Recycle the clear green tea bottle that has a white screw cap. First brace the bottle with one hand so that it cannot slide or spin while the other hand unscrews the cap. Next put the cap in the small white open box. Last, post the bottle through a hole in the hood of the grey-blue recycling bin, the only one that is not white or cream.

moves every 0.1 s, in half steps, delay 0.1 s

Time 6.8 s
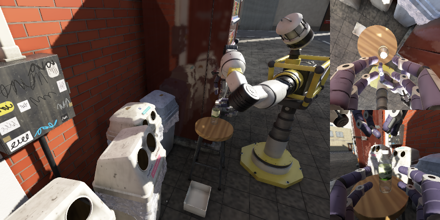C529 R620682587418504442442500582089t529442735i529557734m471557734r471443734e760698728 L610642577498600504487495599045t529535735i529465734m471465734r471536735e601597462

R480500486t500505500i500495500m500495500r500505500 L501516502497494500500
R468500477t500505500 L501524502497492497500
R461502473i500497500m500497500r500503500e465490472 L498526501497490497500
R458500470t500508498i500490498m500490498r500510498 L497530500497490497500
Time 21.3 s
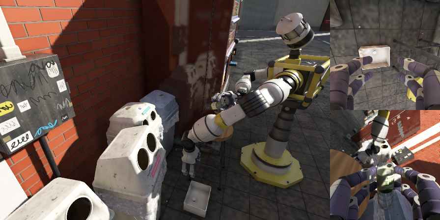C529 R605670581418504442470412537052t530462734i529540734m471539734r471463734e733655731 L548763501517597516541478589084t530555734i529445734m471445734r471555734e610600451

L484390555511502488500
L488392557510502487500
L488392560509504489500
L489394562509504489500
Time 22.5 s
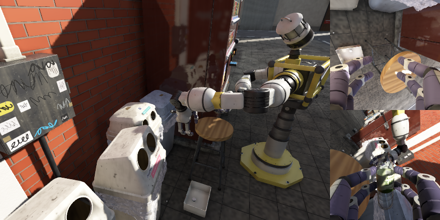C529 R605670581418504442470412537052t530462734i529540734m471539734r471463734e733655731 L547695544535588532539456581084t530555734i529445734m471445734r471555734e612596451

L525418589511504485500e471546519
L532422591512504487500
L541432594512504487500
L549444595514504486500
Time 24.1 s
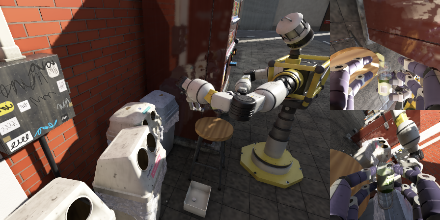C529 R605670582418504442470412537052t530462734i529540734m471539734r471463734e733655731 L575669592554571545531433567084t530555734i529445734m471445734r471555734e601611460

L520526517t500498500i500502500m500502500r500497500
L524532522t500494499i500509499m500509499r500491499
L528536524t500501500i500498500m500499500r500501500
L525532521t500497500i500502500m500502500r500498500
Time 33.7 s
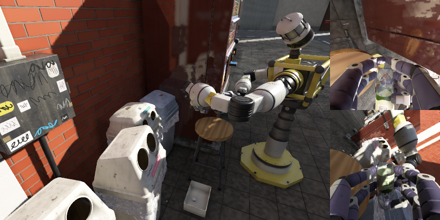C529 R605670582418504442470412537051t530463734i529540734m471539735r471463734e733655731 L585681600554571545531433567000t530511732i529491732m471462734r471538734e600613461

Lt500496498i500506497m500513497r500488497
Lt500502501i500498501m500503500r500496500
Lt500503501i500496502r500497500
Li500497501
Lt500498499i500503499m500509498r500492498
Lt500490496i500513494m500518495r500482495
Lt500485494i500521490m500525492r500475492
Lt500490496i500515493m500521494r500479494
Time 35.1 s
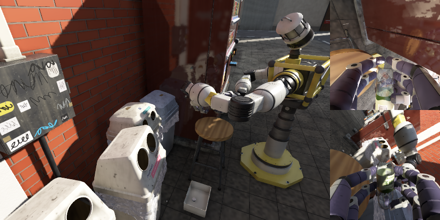C529 R605670582418504442470412537051t530463734i529540734m471539735r471463734e734656731 L585681600555571545531433567001t530514733i529488733m471461735r471539735e600613461

Ri501477494m501478494r501521494 Lt500485494i500521490m500525492r500475492
Ri501477494m501478494r501521494 Lt500490496i500514493m500521494r500480494
Ri501477494m501478494r501521494 Lt500497499i500505498m500512497r500489497
Ri501477494m501478494r501520494 Lt500503501i500497501m500503499r500498499
Ri501478494m501479494r501520494 Li500497501
Ri501477494m501478494r501520494 Lt500502500
Ri501477494m501478494r501521494 Lt500497499i500504499m500509498r500491499
Ri501477494m501478494r501521494 Lt500490496i500514494m500518495r500482495
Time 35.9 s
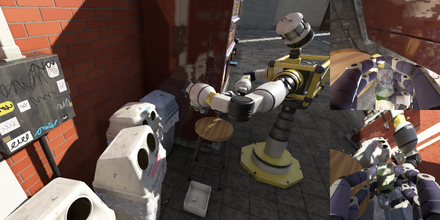C529 R605670582418504442470412537051t530463734i529540734m471539735r471463734e734655731 L585681600554571545531433567000t530514733i529488733m471461734r471539734e600613461

Ri501477494m501478494r501521494 Lt500485494i500520491m500525493r500475493
Ri501477494m501478494r501521494 Lt500490496i500515493m500521494r500480494
Ri501477494m501478494r501520494 Lt500497498i500506497m500512497r500489497
Ri501477494m501478494r501520494 Lt500503501i500497501m500503499r500497500
Ri501477494m501478494r501520494 Lt500503501
Ri501477494m501478494r501520494
Ri501477494m501478494r501521494 Lt500498499i500503499m500508498r500493498
Ri501477494m501478494r501521494 Lt500491496i500513494m500517495r500483495
Ri501477494m501478494r501521494 Lt500485493i500521490m500525492r500475492
Ri501477494m501478494r501520494 Lt500489496i500516493m500522494r500479494
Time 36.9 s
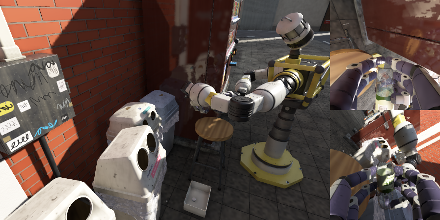C529 R605670582418504442470412537051t530463734i529540734m471539735r471463734e734656731 L585681600554571545531433567000t530511732i529491732m471461734r471538734e600613461

Ri501477494m501478494r501520494 Lt500496498i500506497m500513497r500488497
Ri501477494m501478494r501520494 Lt500502501i500498501m500504500r500497500
Ri501478494m501478494r501520494 Lt500503501i500497502m500503500r500497500
Ri501477494m501478494r501521494 Li500497501
Ri501477494m501478494r501521494 Lt500499499i500502499m500508498r500493498
Ri501477494m501478494r501521494 Lt500491496i500512494m500517495r500483495
Ri501477494m501478494r501521494 Lt500486494i500521491m500526492r500475493
Ri501477494m501478494r501520494 Lt500489496i500515493m500522493r500479494
Ri501477494m501478494r501520494 Lt500496499i500506498m500513497r500488497
Ri501477494m501478494r501520494 Lt500503501i500497501m500504499r500497500
Ri501478494m501478494r501520494 Lt500503501i500497501m500503499r500497500
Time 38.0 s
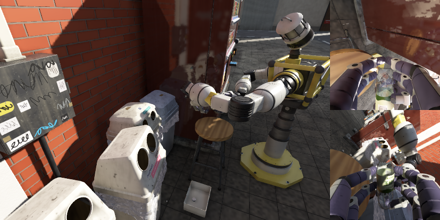C529 R605670582418504442470412537051t530463734i529540734m471539735r471463734e733655731 L585681600554571545531433567000t530512733i529490733m471461735r471539734e600613461

Ri501477494m501478494r501521494 Li500497501
Rt500515495i501481495m501482495r501518495 Lt500498499i500503499m500508498r500493498
Rt500506498i500492498m500492498r500507498 Lt500491496i500513494m500517495r500483495
Rt500499500i500501500m500501500r500499500 Lt500485493i500521490m500526492r500475492
Rt500498500i500503500m500503500r500497500 Lt500488495i500517492m500524493r500477493
Rt500496500i500504500m500504500r500496500 Lt500495498i500508497m500515496r500486496
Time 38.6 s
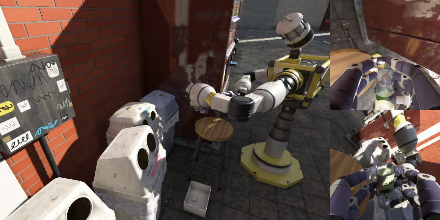C529 R605670582418504442470412537055t530461734i529542735m471540735r471461735e734655731 L585681600554571545531433567000t530511732i529491732m471462734r471538734e600613461

Rt500486500i500513500m500514500r500484500 Lt500501501i500499501m500506499r500495499
Rt500484501i500514500m500514500r500484500 Lt500503501i500497502m500503500r500497500
Rt500489501i500509500r500488500 Li500497501
Rm500504500 Lt500500499i500500499m500506499r500494499
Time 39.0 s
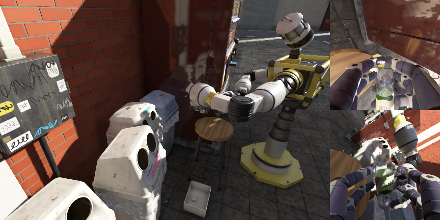C529 R605670582418504442470412537082t530446735i529554735m471553735r471447735e733655731 L585681600554571545531433567000t530513733i529489733m471461735r471540735e600613461

Rr500499500 Lt500493497i500510495m500515496r500485496
Lt500486494i500519491m500524492r500476492
Lt500488495
Lt500495498i500508497m500514496r500486496
Lt500502501i500499501m500505499r500495499
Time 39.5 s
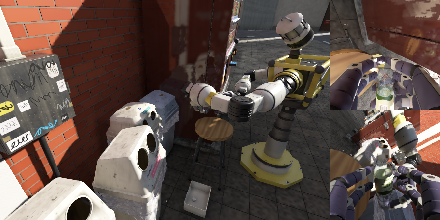C529 R605670582418504442470412537085t530445735i529555735m471555735r471445735e733655731 L585681600554571545531433567000t530511732i529491732m471462734r471538734e600613461

R501500502 Lt500504502i500497502m500502500r500497500
R518498511 Lt500503501i500497501
R539494524e523496536 Lt500500499i500500499m500506499r500494499
R568492537e537494553 Lt500492497i500510496m500515496r500484496
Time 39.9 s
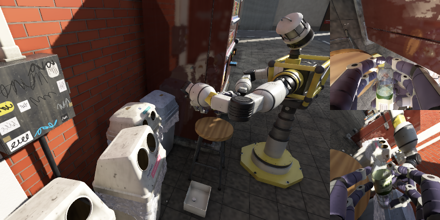C529 R607670583418504442470412537085t530444735i529555735m471555735r471445735e734655733 L585681600554571545531433567000t530514734i529488733m471461735r471540735e600613461

R594494543e553496565 Lt500486494i500519491m500524492r500475492
R609494539e561502566 L485488507500498506500m500523493r500477493
R611496532e560506559 L463474515499496514500t500495498i500508497m500514496r500486496
R600500525e556512547 L435458526498494523500t500501500i500499500m500505499r500495498
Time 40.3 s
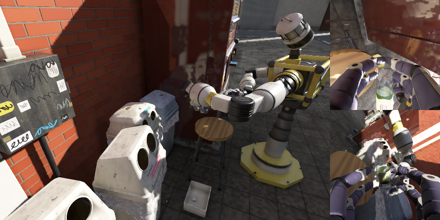C529 R629669592418504443470412536085t530444735i529555735m471555735r471445735e748654749 L582680601551572546532434568000t530511732i529491732m471462734r471538734e600613461

R584502518e545516535 L415444533499490530500t500503501i500496501m500503499r500497499
R557502509e532514523 L403440537500490531500t500503501i500497501m500503500
R541500505e523510515 L399442539500490531500t500501500i500500501m500505499r500494499
R520500502e512504508 L397444540501490528500t500493497i500511496m500515496r500485496
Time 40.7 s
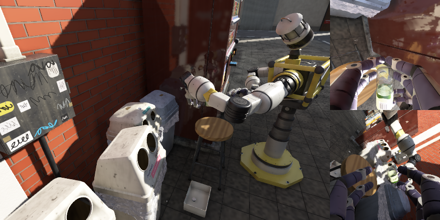C529 R645669596418504443470412537085t530444735i529555735m471555735r471445735e754655754 L566670607535580548540441570000t530514733i529488733m471461734r471540734e596618466

R506500500 L398446537499490527500t500486494i500520491m500525493r500476493
L393446538499490527500t500486494i500519490m500525492r500475492
R500500500 L396448538499490527500t500492497i500512495m500518495r500481495
L393450538499490527500t500499500i500503499m500509498r500490498
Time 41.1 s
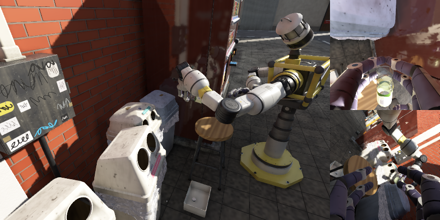C529 R647669596418504443470412537085t530444735i529555735m471555735r471445735e756656755 L542658615516585550546449573000t530511732i529491732m471462734r471538734e588626479

L393452538499490527500t500504501i500496501m500502499r500497499e469506566
L393454538501490526500m500502500r500497499e470500567
L395454537501490528500
L392458537501490528500t500495499i500506498m500511498r500490498
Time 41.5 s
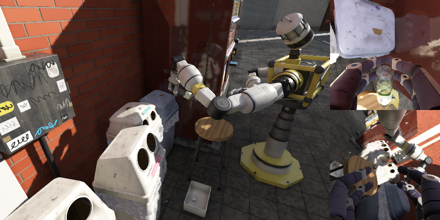C529 R647669596418504442470412537085t530444735i529555735m471555735r471445735e756656755 L518647623499586551550457575000t530514733i529488733m471461734r471539734e580629496

L392458537501490528500t500488495i500516493m500520494r500480494
L392460537501490528500t500485494i500521491m500525492r500475492
L390462538501488528500t500492497i500513495m500519495r500481495
L390464538501488528500t500498499i500504499m500510498r500490498
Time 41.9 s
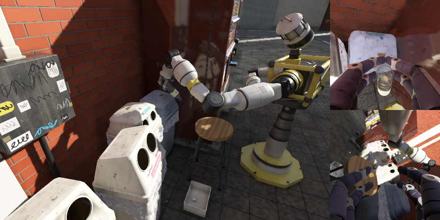C529 R647669596418504442470412537085t530444735i529555735m471555735r471445735e756656755 L493638631481584550553465578000t530511732i529491732m471462734r471538734e575628513

L390464538501488528500t500503501i500497501m500502500r500497500e490480553
L389468539500488531500i500497501
L390470538500488531500m500503499
L387474540502488533500t500496498i500505497m500511497r500490497
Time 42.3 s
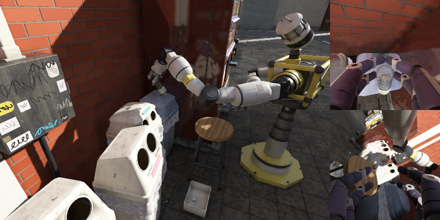C529 R647669596418504442470412537085t530444735i529555735m471555735r471445735e756656755 L469630639465580549553474581000t530514733i529489733m471461735r471539735e572623529

L385478540502486533500t500489495i500515493m500520494r500480494
L385482540501486536500t500486494i500520491m500525492r500475492
L386488542500486537500t500492497i500513495m500519495r500481495e501494554
L389496542501486538500t500498500i500504499m500510498r500490498e501498551
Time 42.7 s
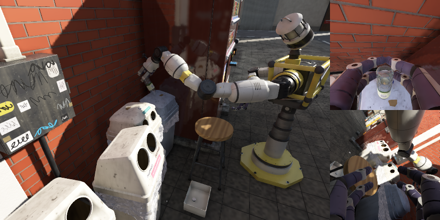C529 R647669596418504442470412537085t530444735i529555735m471555735r471445735e756656755 L443625648447571546552484584000t530511732i529491732m471462734r471538734e571619546

L392504542501486538500t500503501i500496502m500502500r500497500
L408510536501486536500
L428512530502488533500
L453508519501490526500t500496498i500506497m500510497r500490497
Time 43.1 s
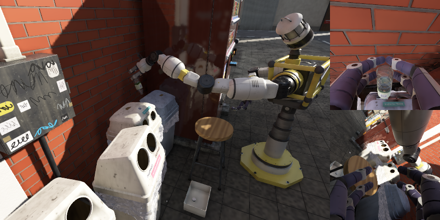C529 R647669596418504442470412537085t530444735i529555735m471555735r471445735e756656755 L420625657430558542548495588000t530514733i529488733m471461735r471539735e573615562

L472508510500492516500t500489495i500516493m500520494r500480494
L487504506501496510500t500486494i500520490m500525492r500475492
Lt500491497i500513495m500519495r500481495
L499504498t500498500i500504499m500509498r500490498
